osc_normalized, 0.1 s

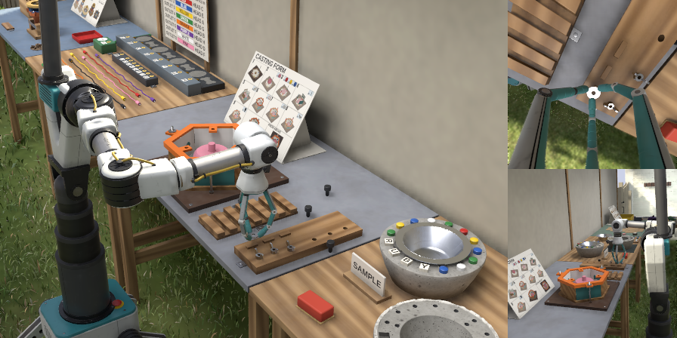R 313 -592 57, 0 0 -100, -3 -100 0, 22, tips 0 -15 199, 16 10 199, -15 8 199. Base. Camera -582 -1978 1138, 48 74 -47, 84 -55 -1

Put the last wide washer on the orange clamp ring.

[0.078, 0.115, 0.046, 0.000, 0.000, 0.000, 0.92, 0.000, 0.000, 0.000, 0.000, 0.000, 0.000, 0.000, 0.000, 0.000, 0.000, 0.000, 0.000]
